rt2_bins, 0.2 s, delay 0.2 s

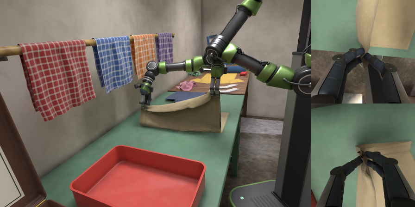R 696 -347 122, 19 -5 -98, -57 -82 -7, 1, tips 0 -7 145, 12 11 146, -12 11 146. L 360 -93 229, 7 -5 -100, -58 -82 0, 0, tips 0 8 144, 12 -5 146, -12 -4 146. Base. Camera 755 752 521, -11 -94 -33, -98 15 -10

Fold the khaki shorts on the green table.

0 128 128 128 128 128 128 255 128 128 128 128 128 128 128 128 128 128 128 128 128 128 128 255 128 128 128 128 128 128 128 128 128 128 128 128
